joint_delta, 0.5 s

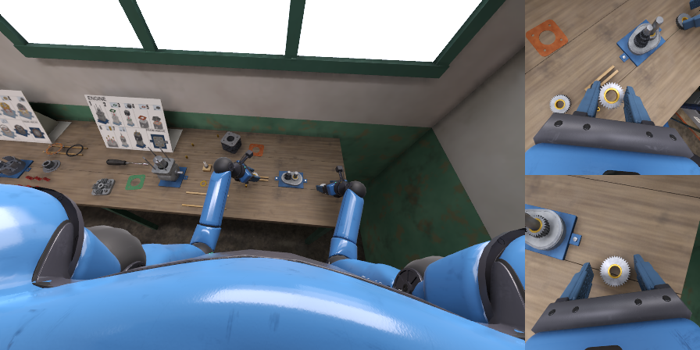R joints 20 2 89 24 -68 131, 535 -289 35, 50 23 -84, 42 -91 0, 74. L joints -5 1 104 24 -81 136, 519 84 120, 36 -44 -82, -78 -63 0, 44. Torso joints 801. Base. Head 5 60. Camera 97 6 860, 50 4 -87, 9 -100 0

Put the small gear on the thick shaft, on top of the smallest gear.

R500500500501500499500 L377630365521490458491 B500500500 E500499
